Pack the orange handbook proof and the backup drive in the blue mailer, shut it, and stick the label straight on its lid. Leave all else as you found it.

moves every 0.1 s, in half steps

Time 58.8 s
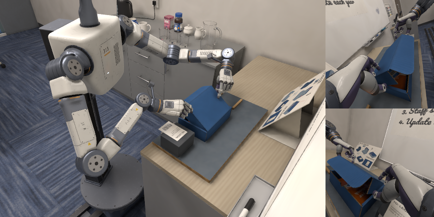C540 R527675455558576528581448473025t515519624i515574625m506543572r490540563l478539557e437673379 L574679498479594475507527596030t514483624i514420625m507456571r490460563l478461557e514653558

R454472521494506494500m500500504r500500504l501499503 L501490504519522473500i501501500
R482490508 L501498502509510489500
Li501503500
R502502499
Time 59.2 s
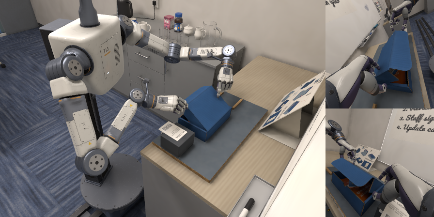C540 R523672457560576525580446472027t515518624i516576625m506543574r490540566l479539559e436675381 L575678499485597482516520597031t514483624i515419625m507456571r490460563l478461557e515651559

Li501504500
L500500500
Li501505500
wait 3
R493496504499502498500 L499500504501504496500i500505500
R484494509499502496500 L500500506503508491500
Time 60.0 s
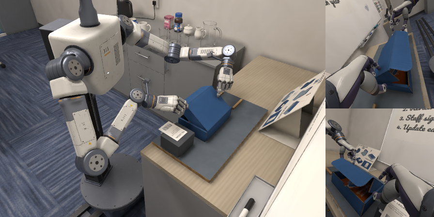C540 R522672457560576525579446472027t515518624i515576625m506543574r490540566l479539559e435675381 L575678499486597482517520596030t514483624i515420625m507456571r490460563l478461557e515651559

R472492530496506493500 L497496503512518479500
R464490552491510490500 L492490496520528470500i501506499
R470496575489512487500e508540588 L489488493524532463500i502506499
R486508587489512485500e516534596 L487488492526532462500
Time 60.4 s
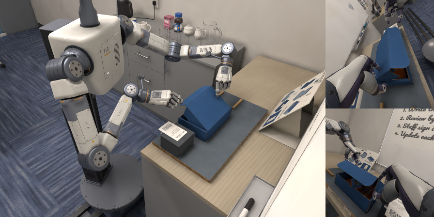C540 R516671466567573518574439470027t515518624i516576625m506543574r490540566l479539559e435681393 L575676498503600494535505594029t514483624i514422625m507456571r490460563l478461557e516649560

R508512588489510487500e525526595 L486488490526532462500
R527512582492508490500e529516589 L486490488524532463500
R543512572496506493500e538504578 L475492476517524474500i502501500
R553512567497504497500 L465496465510514486500i502499501
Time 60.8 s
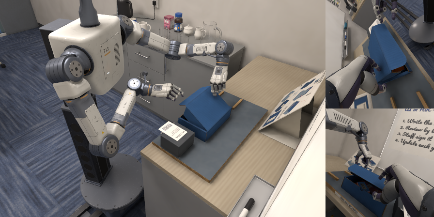C540 R521673482573568509567432470027t515518624i516576625m506543574r490540566l479539559e441685411 L572674496527596506551480584027t514483624i515426624m507456571r490460563l478461557e517647561

R559510565497502497500 L455498454i501497501
R557510559e550484555 L452500448i500495501
R535506537499500498500e541484529 L449500447500502500500i500494501
R514502512 L452500450i500493501
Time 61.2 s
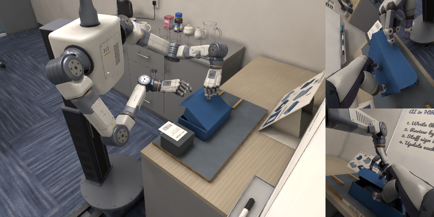C540 R532675494574567507565430470027t515518624i516576625m506543574r490540566l479539559e450682422 L563673487530595507552477582027t514483624i516425625m507456571r490460563l478461557e516650558

R500500500500500500500 L468500466
Li500494500
L497502499i500495500
hold
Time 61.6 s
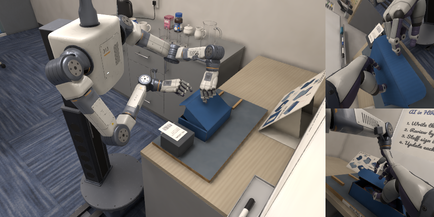C540 R532675494574566507565430470027t515518624i516576625m506543574r490540566l479539559e451682423 L559673482530595507553477582030t514483624i515421625m507456571r490460563l478461557e516651557

hold
R503512497e510496491 Li500497500
R509524495e511494488
R511530494e505496490 L502502499
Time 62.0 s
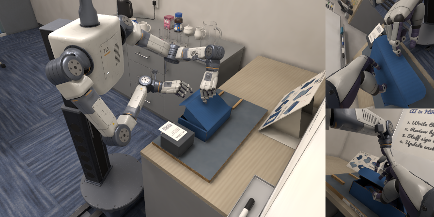C540 R533677493574567507565430470027t515518624i516576625m506543574r490540566l479539559e452681421 L559673482530595507553478582030t514483624i515420625m507456571r490460563l478461557e516651557

R511528494e499500492 L503502501498498501500
R508526493 Li500499500
R510526492i499500501 L500502500500500500500
R511524490 L500502500
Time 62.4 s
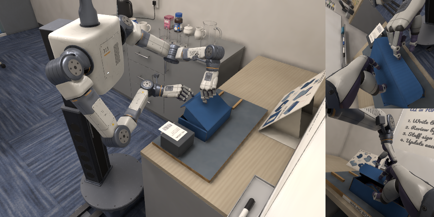C540 R534682492575566507565430470028t515518624i516577625m506543574r490540566l479539559e451681420 L559673482530595506552479583031t514483624i515418625m507456571r490460563l478461557e516651557

R513522489 L500502500i500501500
R513522489 L499504503
R511520490 L497508503i500502500
R510520492 L496512506i500502500
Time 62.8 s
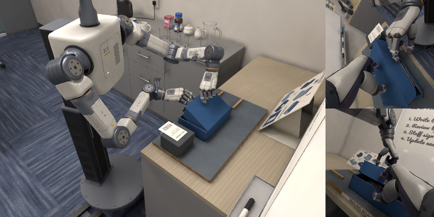C540 R537686490575566507565430470027t515517624i515576626m506543574r490540566l479539559e451681418 L559674483530595506553478582031t514483624i515419625m507456571r490460563l478461557e515651557

R506520494 L496514506
R503522497i499501499 L496514506i501502500
R502522499i499502499 L495514504i501503500
R500520500i499503500 L495516504
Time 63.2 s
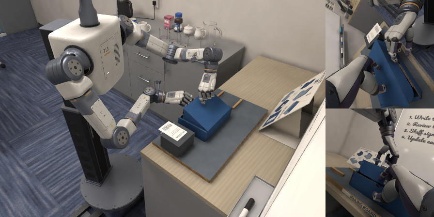C540 R537691490574566507565430470026t515517624i515574625m506543574r490540566l479539559e450682418 L558677484530595506553478582030t514483624i515420625m507456571r490460563l478461557e514653559

R497516503i499504500 L495516504
R492508507e501500504 L496518506
R489498510i499505500 L496520506
R485490513i499505501 L496522506
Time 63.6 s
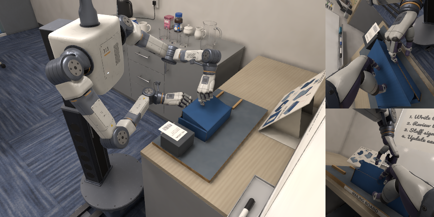C540 R536693491574567507565430470027t515517624i515576625m506543574r490540566l479539559e450682419 L557679484530595506553479582030t514483624i514421625m507456571r490460563l478461557e512654560

R486490515i500501501 L496522506i502501500
R491492511i501498500 L497516505
hold
R498500501
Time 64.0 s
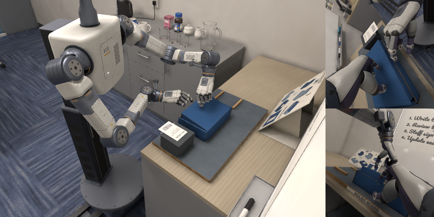C540 R534691493574567507565430470028t515517624i515577625m506543574r490540566l479539559e449682420 L556682485530595506552479582030t514484624i515421625m507456571r490460563l478461557e511655561

hold
R500500500
R490492495 L497508503
R468478487 L496516506503500501500i501500501
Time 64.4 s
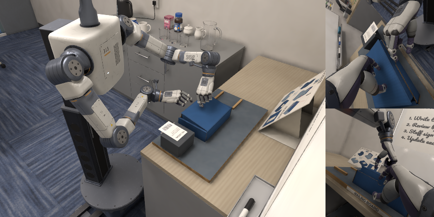C540 R533690493574567507565430470028t515517624i515576625m506543574r490540566l479539559e449683420 L556682485530595506552479582030t514484624i515421625m507456571r490460563l478461557e511655561

R451470472501502497500t500504500i500496500 L492524507
R442468452502504493500e468506454 L490526508
R439472436504508486500t500504500i500496500e462504443 L490524508502500499500
R438474426505512482500t500503500i500496500e457504438 L494518506
